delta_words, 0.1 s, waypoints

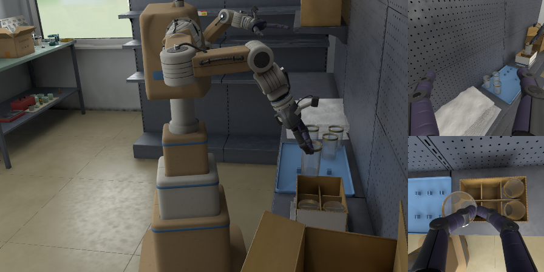R 271 499 1077, 48 88 -3, -26 11 -96, 0, tips 0 -7 146, 0 6 146. L 291 298 1868, 58 13 -80, -81 11 -57, 126, tips 0 75 146, 0 -74 147. Base. Camera 723, -2 38 92, 100 5 0

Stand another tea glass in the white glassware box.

R left 1 down 2 tipaway 0t500522488i500468478 L right 0 tipaway 0 B501500500
